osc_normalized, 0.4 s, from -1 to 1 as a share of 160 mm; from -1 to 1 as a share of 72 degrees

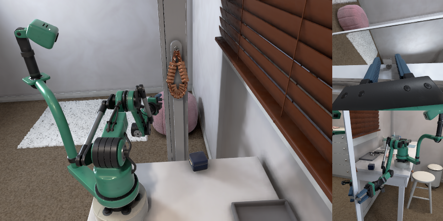R 471 321 31, 90 41 -14, 11 11 99, 32. Camera -218 -418 579, 60 61 -52, 69 -72 -6

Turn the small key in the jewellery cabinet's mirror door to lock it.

[0.000, 0.000, 0.000, 0.000, 0.000, 0.000, 0.61]
